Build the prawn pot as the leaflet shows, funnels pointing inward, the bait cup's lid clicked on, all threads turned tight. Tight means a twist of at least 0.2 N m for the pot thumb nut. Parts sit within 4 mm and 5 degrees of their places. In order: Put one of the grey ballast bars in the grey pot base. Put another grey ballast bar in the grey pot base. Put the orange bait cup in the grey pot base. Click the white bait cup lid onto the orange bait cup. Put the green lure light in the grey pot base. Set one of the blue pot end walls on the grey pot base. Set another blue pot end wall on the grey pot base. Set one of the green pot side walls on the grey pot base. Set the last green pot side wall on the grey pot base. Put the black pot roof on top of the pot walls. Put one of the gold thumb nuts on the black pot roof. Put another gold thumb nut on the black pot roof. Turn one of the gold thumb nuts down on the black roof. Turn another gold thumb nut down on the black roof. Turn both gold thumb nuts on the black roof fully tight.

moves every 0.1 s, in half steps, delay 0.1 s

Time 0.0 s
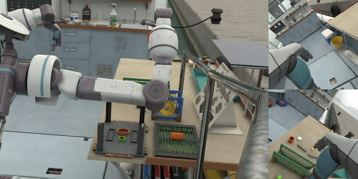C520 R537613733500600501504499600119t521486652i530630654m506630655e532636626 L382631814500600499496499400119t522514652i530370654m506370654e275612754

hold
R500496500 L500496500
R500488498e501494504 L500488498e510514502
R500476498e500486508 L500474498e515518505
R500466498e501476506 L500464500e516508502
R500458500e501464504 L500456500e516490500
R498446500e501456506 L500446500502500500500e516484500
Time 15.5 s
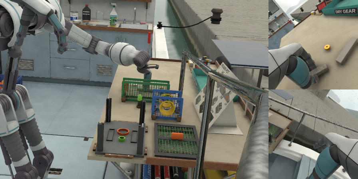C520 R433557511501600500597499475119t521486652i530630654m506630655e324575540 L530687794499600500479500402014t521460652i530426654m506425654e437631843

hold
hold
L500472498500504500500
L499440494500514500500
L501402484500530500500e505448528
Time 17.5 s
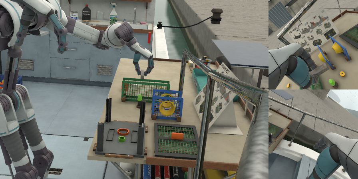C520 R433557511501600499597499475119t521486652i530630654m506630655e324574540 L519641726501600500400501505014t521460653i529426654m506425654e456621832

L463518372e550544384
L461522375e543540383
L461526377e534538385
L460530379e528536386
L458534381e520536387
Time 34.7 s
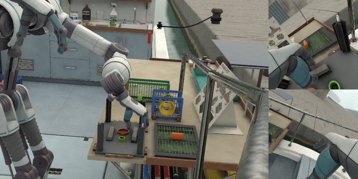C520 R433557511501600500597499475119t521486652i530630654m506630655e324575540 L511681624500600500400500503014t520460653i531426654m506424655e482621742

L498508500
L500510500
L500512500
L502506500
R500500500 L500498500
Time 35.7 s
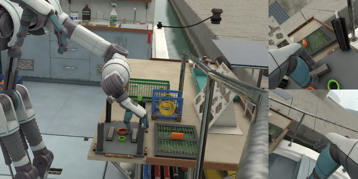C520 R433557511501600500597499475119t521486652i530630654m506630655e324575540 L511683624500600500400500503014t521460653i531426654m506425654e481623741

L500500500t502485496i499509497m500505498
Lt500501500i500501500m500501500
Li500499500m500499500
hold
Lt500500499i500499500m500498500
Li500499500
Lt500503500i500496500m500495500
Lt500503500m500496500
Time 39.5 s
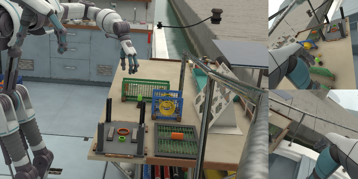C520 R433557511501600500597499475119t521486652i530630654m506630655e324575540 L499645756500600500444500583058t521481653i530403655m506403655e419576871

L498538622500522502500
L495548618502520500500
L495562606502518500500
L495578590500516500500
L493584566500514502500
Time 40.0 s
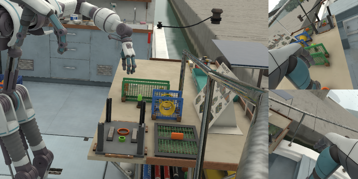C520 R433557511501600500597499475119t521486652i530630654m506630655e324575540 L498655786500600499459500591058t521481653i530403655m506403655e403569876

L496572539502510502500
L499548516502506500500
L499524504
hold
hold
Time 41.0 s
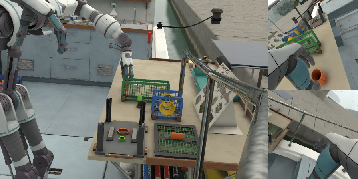C520 R433557511501600500597499475119t521486652i530630654m506630655e324575540 L496673795499600500467500594058t521481653i530403655m506403655e405571875

L500528500t500492500i500505500m500506500
L500526498i500509500m500509500
L498518498t500495500i500505500m500505500
Lt500496500i500506500m500506500
L500500502t500496500i500505500m500504500
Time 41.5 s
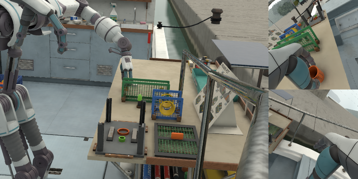C520 R433557511501600499597499475119t521486652i530630654m506630655e324575540 L496679795499600500467500594043t521474653i530410655m506410655e407573875

Lt500498499i500503499m500501499
Lt501492498i500505499m500501499
Lt501486497i499508498m500503499
Lt501485497i499509498m500504499
Li499511498m500505499
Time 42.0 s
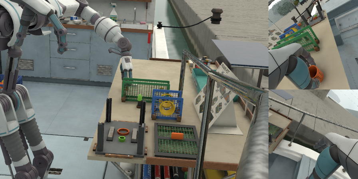C520 R433557511501600500597499475119t521486652i530630654m506630655e324575540 L496680795499600500467500594039t522471653i530412655m506413654e407572875

hold
Lt501486497
Li500511498
hold
hold
L504474497
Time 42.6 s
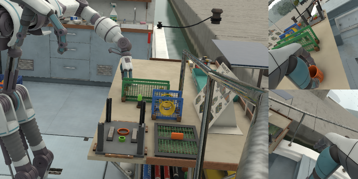C520 R433557511501600500597499475119t521486652i530630654m506630655e324575540 L496679795499600500467500594038t521471653i530412655m506413654e407572875

L511444490
L525414478
L536402462
L547398443
L551404431
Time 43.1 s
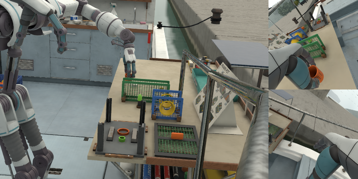C520 R433557511501600499597499475119t521486652i530630654m506630655e324575540 L502662790500600500467500594038t521471653i530412655m506413654e407571875

L549414417
L541422408
L531432395e572520470
L522444389e579516462
L514454378e582514458
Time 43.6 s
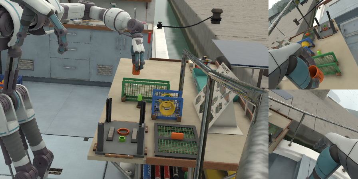C520 R433557511501600499597499475119t521486652i530630654m506630655e324574540 L512643768499600500467500594038t521471653i530412655m506413654e421577870

L505466371
L495482371
L486494370
L481502373
L477508374e575518439
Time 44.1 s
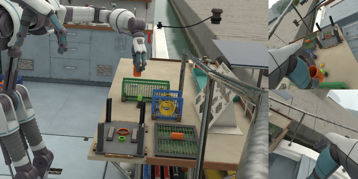C520 R433557511501600499597499475119t521486652i530630654m506630655e324574540 L512637740499600500467499594038t521471653i530412655m506413654e442582858

L473516375498500500500e574518433
L473522375e573522427
L471530377498500502500e570530423
L471532377e569532417
L474536379e564534412
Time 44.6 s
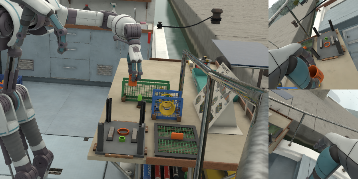C520 R433557511501600499597499475119t521486652i530630654m506630655e324574540 L505642705497600500467499594038t521471653i530412655m506413654e461587840

L474538379498500500500e560536409
L474540381e555538404
L476544380e550540400
L478546382e546540397
L482546381e539540394
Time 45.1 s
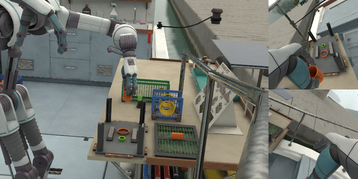C520 R433557511501600499597499475119t521486652i530630654m506630655e324574540 L499652675497600500467499594038t521471653i530412655m506413654e477596817

L485550383e533542391
L488550382e526542388
L493554386e520540389
R500502500 L498556391e515540394
L502548413e508532415
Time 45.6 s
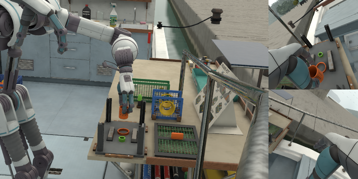C520 R433557511501600499597499475119t521486652i530630654m506630655e324574540 L496664646496600500467499594038t521471653i530412655m506413654e485606789

L502536437
L505520469
hold
hold
hold
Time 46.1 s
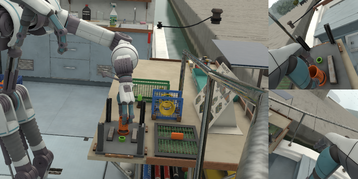C520 R433557511501600499597499475119t521486652i530630654m506630655e324575540 L496670634497600500467499594038t521471653i530412655m506413654e486611775

L500500500
L500502498
L502506498498500500500
L502510500
L502512500
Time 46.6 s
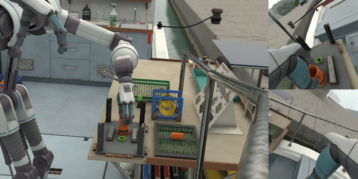C520 R433557510501600500597499475119t521486652i530630654m506630655e324575540 L497671634497600499467500594038t521471653i530412655m506413654e486611775

L500512500
L500512500
L500512500
L500510500
L500510500
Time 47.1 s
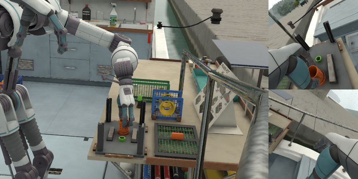C520 R433557511501600500597499475119t521486652i530630654m506630655e324575540 L497674634497600498467500594038t521471653i530412655m506413654e485613775

L500510500
L500510500
L500510500
L500510500m501505498
hold
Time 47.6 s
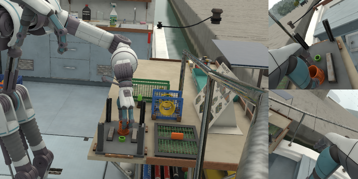C520 R433557511501600500597499475119t521486652i530630654m506630655e324575540 L497677634497600498467501594038t521471653i530412655m506413654e485615775

hold
Lt500487498
Lt500494499i500505499m500502499
Lt501500500i500499500m499500500
Lt500501500m500499500
Li500499500m500499500
Lt500501500i500499500m501499500
Lt500501500i500498500m500498500
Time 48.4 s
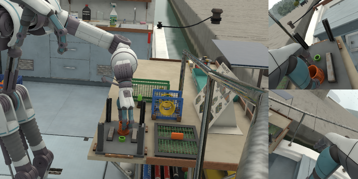C520 R433557511501600500597499475119t521486652i530630654m506630655e324575540 L497677634497600498467501594041t521473653i530411655m506412654e485615775

Lt500505500i500495500m500495500
Lm500495500
Lt500503500
Lt501500500i500501500m500499501
L500484500t500503500i500498500m500497501
L500458502t500500501i500501499m500500501
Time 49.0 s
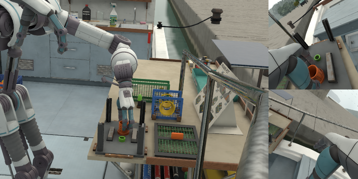C520 R433557511501600500597499475119t521486652i530630654m506630655e324575540 L497677634497600498467500594051t521477653i530406655m506407654e485615775

L502440522t500503500i500497500m500497500e508464525
L503442556t500503500i500496500m500496500e503462556
L507454592e495466590
L507462614e484470610
L511464624500502500500e477466619
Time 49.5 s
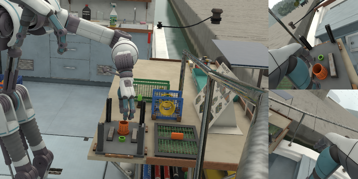C520 R433557510501600500597499475119t521486652i530630654m506630655e324575540 L497666641497600498467501594057t521480653i530403655m506403655e485608785

L511466626500504502500t500501500e469464621
L509470626500506502500e463466620
L509470626500506502500e457464617
L509470628502508502500e450462612
L509472628502508500500e443462607
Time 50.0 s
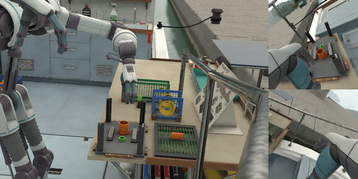C520 R433557511501600500597499475119t521486652i530630654m506630655e324575540 L499658671498600497469502595060t521482653i530402655m506402655e477600815

L511472628502508500500e438462604
L509476628500510502500e433464598
L511478628500510502500e430466593
L511478628502510500500e425466587
L511482628502510500500e424470580
